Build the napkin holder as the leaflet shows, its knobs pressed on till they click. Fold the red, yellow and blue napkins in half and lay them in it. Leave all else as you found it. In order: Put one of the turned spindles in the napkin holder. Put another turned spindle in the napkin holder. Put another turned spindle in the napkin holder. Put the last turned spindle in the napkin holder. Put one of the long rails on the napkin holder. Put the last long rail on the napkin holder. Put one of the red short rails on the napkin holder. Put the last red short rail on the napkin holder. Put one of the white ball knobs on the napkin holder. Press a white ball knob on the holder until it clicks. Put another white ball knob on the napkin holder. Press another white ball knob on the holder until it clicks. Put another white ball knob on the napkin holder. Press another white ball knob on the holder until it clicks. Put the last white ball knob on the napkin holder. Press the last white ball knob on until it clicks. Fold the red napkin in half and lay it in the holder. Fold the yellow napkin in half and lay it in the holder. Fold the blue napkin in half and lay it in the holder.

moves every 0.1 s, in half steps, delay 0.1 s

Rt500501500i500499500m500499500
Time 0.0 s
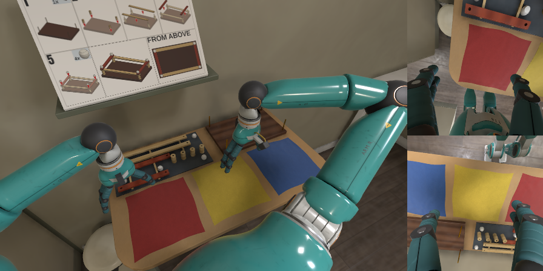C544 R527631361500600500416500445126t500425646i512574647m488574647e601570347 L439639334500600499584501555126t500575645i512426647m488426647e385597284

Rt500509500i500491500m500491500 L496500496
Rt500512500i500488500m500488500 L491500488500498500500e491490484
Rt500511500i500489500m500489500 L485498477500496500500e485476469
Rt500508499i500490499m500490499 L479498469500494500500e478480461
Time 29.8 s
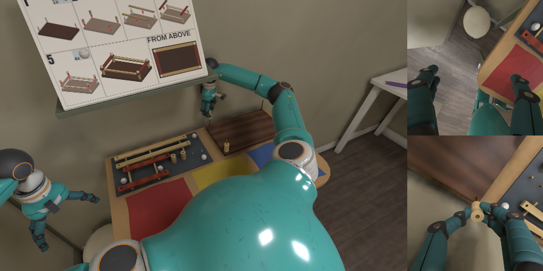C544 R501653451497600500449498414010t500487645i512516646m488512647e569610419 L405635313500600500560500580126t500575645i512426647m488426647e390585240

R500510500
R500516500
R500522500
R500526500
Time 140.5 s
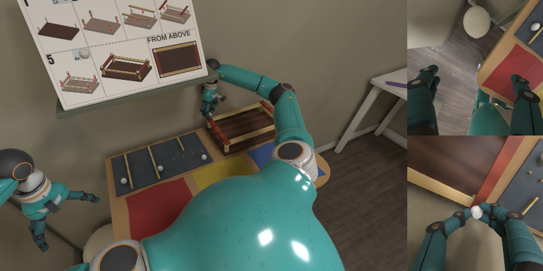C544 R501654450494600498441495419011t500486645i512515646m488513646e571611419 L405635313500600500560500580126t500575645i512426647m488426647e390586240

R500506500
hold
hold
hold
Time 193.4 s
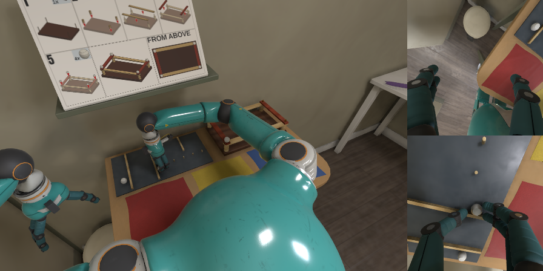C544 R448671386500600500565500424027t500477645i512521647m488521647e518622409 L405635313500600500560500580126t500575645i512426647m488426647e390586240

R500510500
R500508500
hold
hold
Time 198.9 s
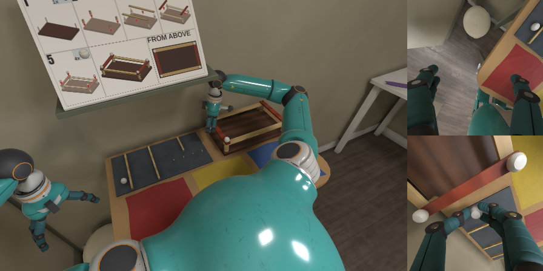C544 R504653426487599495494494400013t500484645i512513646m488515647e585610415 L405635313500600500560500580126t500575645i512426647m488426647e390586240

R568494541507530488500
R572494543507530488500
R572494547506524492500
R573494553504520496500
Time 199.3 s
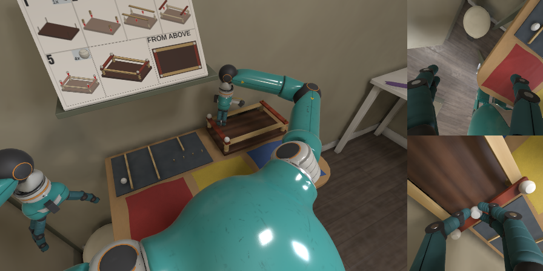C544 R518652434494600501475499403013t500484645i512513646m488515647e591607412 L405635313500600500560500580126t500575645i512426647m488426647e390586240

R573496555504518498500
R571496555504516498500
R571496555504516496500
R571496555504516496500
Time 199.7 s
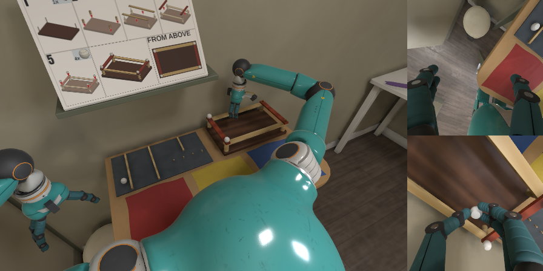C544 R533651446496600504461502408013t500484645i512513646m488515647e599603407 L405635313500600500560500580126t500575645i512426647m488426647e390586240

R573496555504516498500
R573496553504516498500
R573496553504516498500
R571496553504516498500
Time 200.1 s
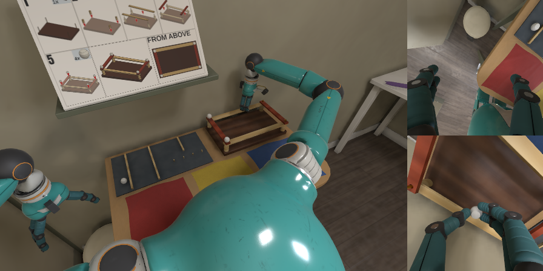C544 R548650458499600507451505413013t500484645i512513646m488515647e604601404 L405635313500600500560500580126t500575645i512426647m488426647e390586240

R562498547504516498500e504488494
R554498541504514498500e500490498
R544496534504510498500e498500502
R533500528502508498500
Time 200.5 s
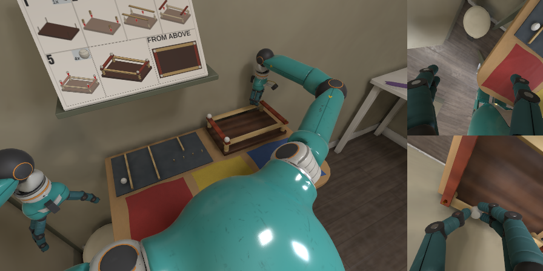C544 R563649470501600510440508420013t500484645i512513646m488515647e604600403 L405635313500600500560500580126t500575645i512426647m488426647e390586240

R525502523502504498500
R519502521
R517502519
R517502521
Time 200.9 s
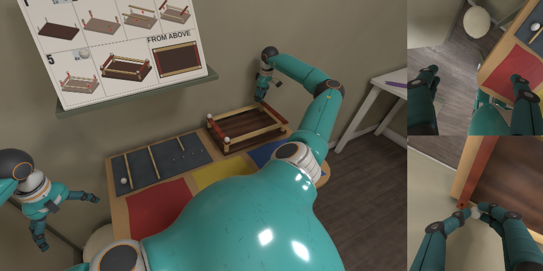C544 R568650475502599510438509422013t500484645i512513646m488515647e603601404 L405635313500600500560500580126t500575645i512426647m488426647e390586240

R517502521
R515504521
R513504519
R513502515
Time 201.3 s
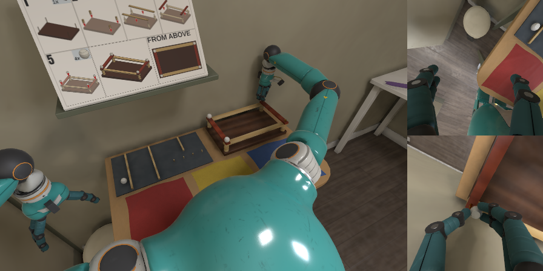C544 R572651480502599510438509422013t500484645i512513646m488515647e600603406 L405635313500600500560500580126t500575645i512426647m488426647e390586240

R508502510
hold
hold
hold
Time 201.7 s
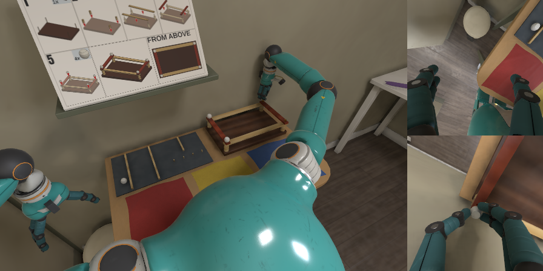C544 R573651482502599511439509422013t500484645i512513646m488515647e600603407 L405635313500600500560500580126t500575645i512426647m488426647e390586240

R500500500
R500502500
R500506500498500500500
R500506500
R500506500
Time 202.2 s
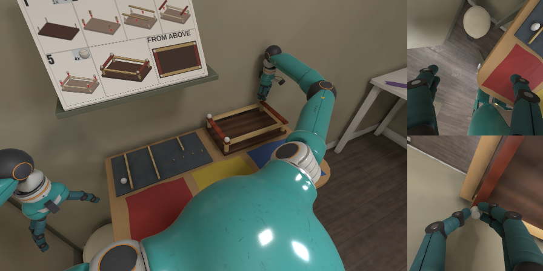C544 R573652482502600510439509422013t500484645i512513646m488515647e599603407 L405635313500600500560500580126t500575645i512426647m488426647e390586240

R500506500
R500506500
R500506500
R500506500
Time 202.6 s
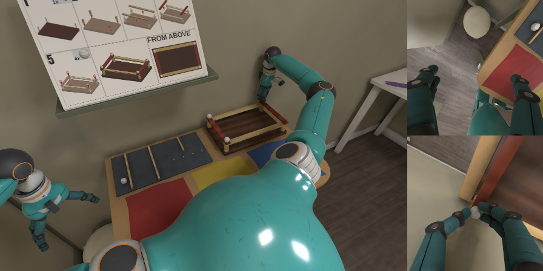C544 R573653482502600510439509422013t500484645i512512646m488515647e600604407 L405635313500600500560500580126t500575645i512426647m488426647e390586240

R500506500
R500506500
R500506500
hold
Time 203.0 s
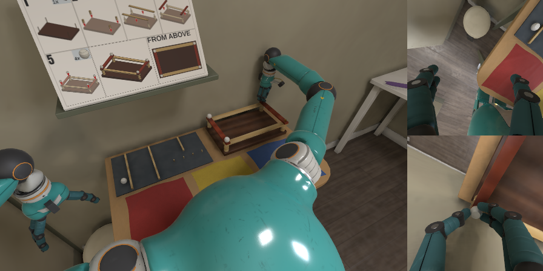C544 R573654482502600510438509422013t500484645i512512646m488515647e600604407 L405635313500600500560500580126t500575645i512426647m488426647e390586240

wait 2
Rt500504499i500499500m500496499
Rt500501500i500499500m500499500
Rt500498500i500502500m500502500
Rt500497500i500503500m500503500
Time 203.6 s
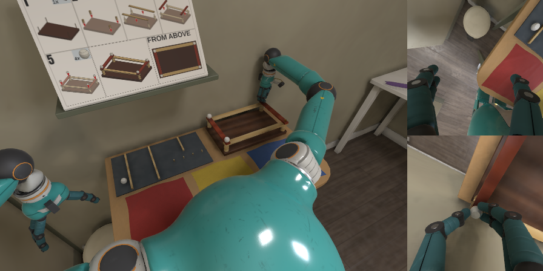C544 R573654482502600510439509422015t500482646i512513646m488516648e600604407 L405635313500600500560500580126t500575645i512426647m488426647e390586240

Rt500497500i500504500m500503500
hold
Rt500499500i500503500m500502500
Ri500503500m500501499
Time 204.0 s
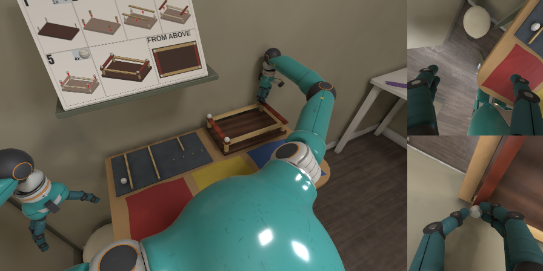C544 R573654482502600510439509422020t500480646i512516646m488519647e600604407 L405635313500600500560500580126t500575645i512426647m488426647e390586240

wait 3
R500498500
R500494500
R500490500
R500488500
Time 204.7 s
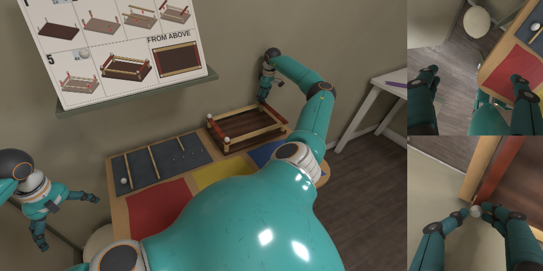C544 R573654482502600510439509422022t500480646i512519646m488519647e600604407 L405635313500600500560500580126t500575645i512426647m488426647e390586240

R500488500496500502500
R498488502492500504500
R498490502492500504500
R498494500494500504500
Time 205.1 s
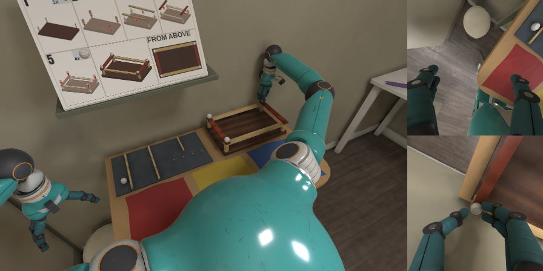C544 R573651482500600506438505421022t500480646i512519646m488519647e597604409 L405635313500600500560500580126t500575645i512426647m488426647e390586240

R498496500496500502500
hold
hold
hold
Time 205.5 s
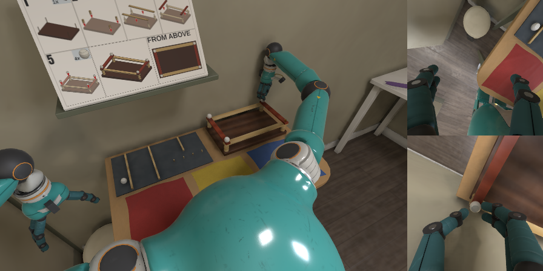C544 R573650482498600504438502421022t500480646i512519646m488519647e596604409 L405635313500600500560500580126t500575645i512426647m488426647e390586240

Rt500505500i500496500m500496500
Rt500506500m500495500
Rt500506500i500496500
Rt500506500i500496500m500495500
Rt500506500i500496500m500495500
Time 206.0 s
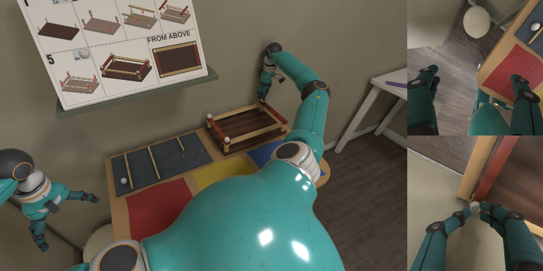C544 R573650482498600504438502421012t500486646i512515646m488515647e596604409 L405635313500600500560500580126t500575645i512426647m488426647e390586240

Rt500506500i500496500m500495500
Rt500506500i500495500m500495500
Rt500505500i500495500m500495500
Ri500495500m500495500
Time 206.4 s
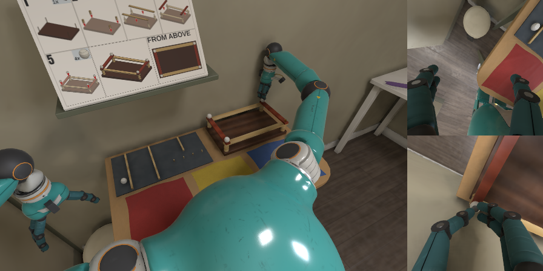C544 R573650482498600504438502421000t500493646i512510646m488510647e596604409 L405635313500600500560500580126t500575645i512426647m488426647e390586240

Ri500495500m500495500
Rt500504498i500498499m500497499
Rt500512494i500491496m500491496
Rt500518489i500487493m500486493
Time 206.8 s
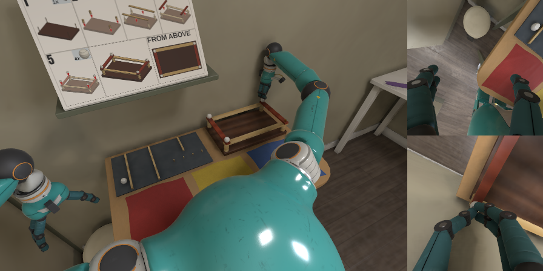C544 R573650482498600504438502421000t500495646i512506647m488506647e596604409 L405635313500600500560500580126t500575645i512426647m488426647e390586240

Rt500524484i500481490m500481489
R500502500t500517490i500487494m500486493
R502504500t500510495i500493497m500492496
R502506500t500503498i500498499m500498499
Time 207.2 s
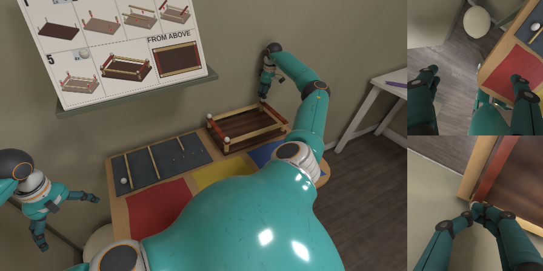C544 R573651482498600504438502421000t500500643i512503645m488503645e596604409 L405635313500600500560500580126t500575645i512426647m488426647e390586240

R500508500t500498501i500502501m500502501
R500510500t500498500
R500512500t500499500m500499500
R500516502t500512493i500490495m500489495
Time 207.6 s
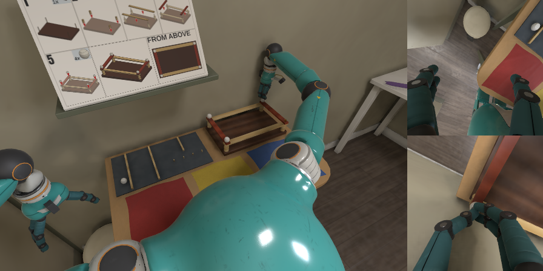C544 R573651482498600504438502421000t500498643i512505646m488505646e596604409 L405635312500600500560500580126t500575645i512426647m488426647e390586240

R500518502t500522485i500481489m500480489
R500522502t500526481i500478487m500478486
R500522500t500524483m500479487
R498522498t500523485
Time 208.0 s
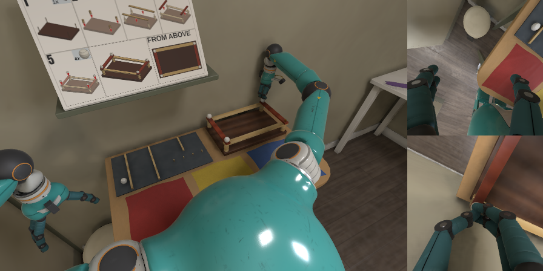C544 R573652482498600505438503421000t500502640i512501643m488501644e596605409 L405635312500600500560500580126t500575645i512426647m488426647e390586240

R496522498i500482490m500481490
hold
R496524496
hold
Rm500482489
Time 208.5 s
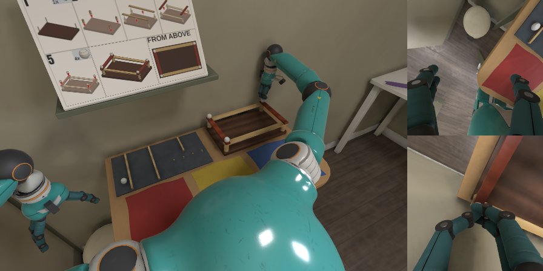C544 R573652482498600506438503422000t500503640i512501643m488500643e597605409 L405635312500600500560500580126t500575645i512426647m488426647e390586240

Rt500521485
Ri500483490m500483489
Rt500520485
R496522496i500484491m500484490
R496518498t500519485
R496514498
R496508498i500485491m500485491
R496502498t500518485
R498498498t500515488i500488493m500488493
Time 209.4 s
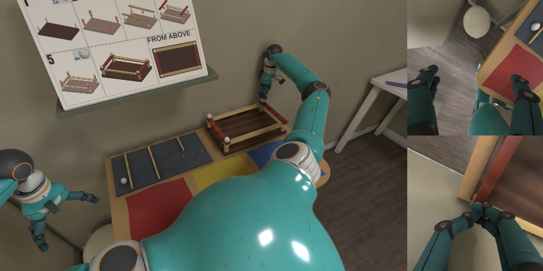C544 R573652482498600505438503421000t500502640i512501643m488500643e596605409 L405635312500600500560500580126t500575645i512426647m488426647e390586240

R498494500t500510492i500493496m500493496
R500492502t500505496i500498499m500498499
Rt500499499i500502501m500502501
R500498500t500494502i500507504m500507504
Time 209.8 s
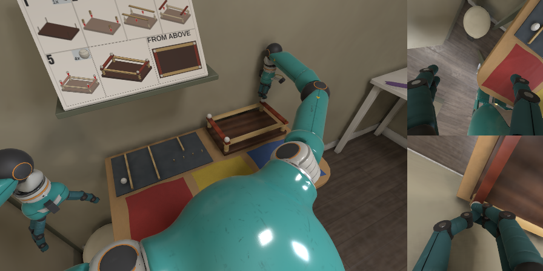C544 R573651482498600504438502421000t500501640i512502644m488501644e595605409 L405635312500600500560500580126t500575645i512426647m488426647e390586240

Rt500493503i500507504m500507504
Rt500493502i500507503m500507503
hold
Rt500496501i500503500m500503500
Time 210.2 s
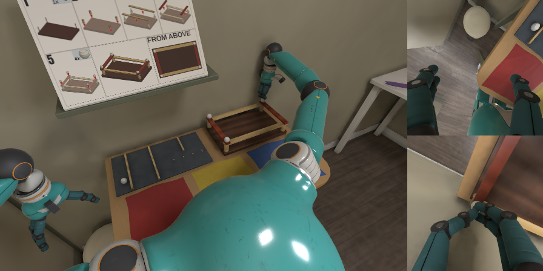C544 R573651482498600504438502421000t500495642i512508647m488507647e595604409 L405635313500600500560500580126t500575645i512426647m488426647e390586240

Rt500490502i500508500m500509500
Rt500484502i500513500m500514500
Rt500485502i500512500m500513500
hold
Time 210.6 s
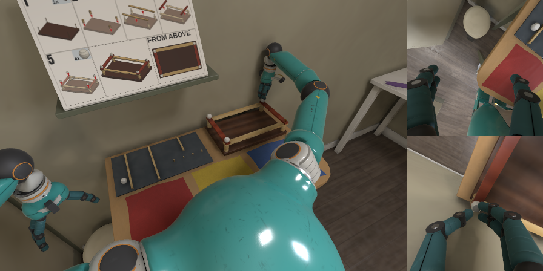C544 R573651482498600504438502421018t500482644i512517647m488517648e595604409 L405635313500600500560500580126t500575645i512426647m488426647e390586240

hold
Rt500499501i500501500m500501500
hold
Rt500501501
Rm500499499
Rt500501500i500499499
R500504500
